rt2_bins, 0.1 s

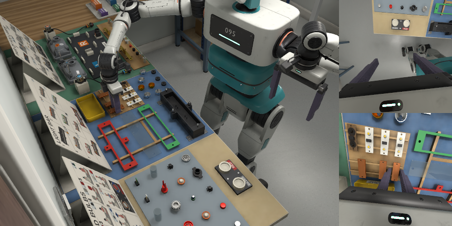R 502 -315 845, 0 0 -100, 22 98 0, 32. L 241 339 1143, 0 0 -100, 0 -100 0, 128. Base. Camera 1039 650 1908, -46 -52 -72, -73 68 -2

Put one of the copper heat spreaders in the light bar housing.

0 128 128 128 128 128 128 222 128 128 128 128 128 128 0 128 128 128
